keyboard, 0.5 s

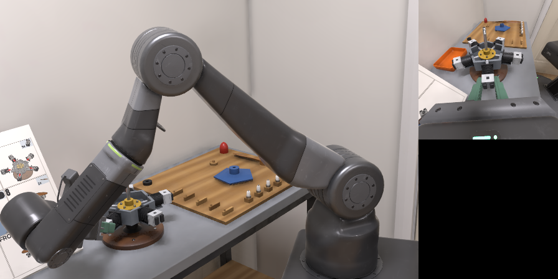R -256 532 1001, 37 51 78, 91 0 -42, 25. Base. Camera 1424, -2 33 94, 100 6 0

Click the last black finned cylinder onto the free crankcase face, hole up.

> d3 w7 x25
